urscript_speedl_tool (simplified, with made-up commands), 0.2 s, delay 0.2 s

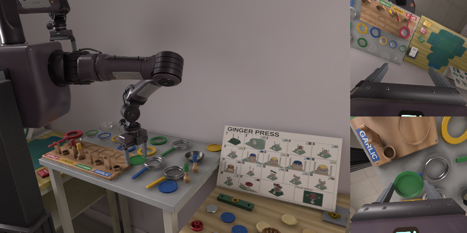R -202 553 1061, 1 100 0, 73 -1 68, 79. L -599 140 1513, 0 100 1, -97 0 25, 110. Base. Camera 636, -2 33 94, 100 7 0

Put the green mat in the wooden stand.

right: speedl(in_tool([0.224, -0.013, -0.033, 0.00, 0.00, 0.18]), a=5)
right: rq_move(103)
left: speedl(in_tool([0.001, 0.000, -0.002, 0.00, 0.00, 0.00]), a=5)
left: rq_move(0)
set_base([0.000, 0.000, 0.00])
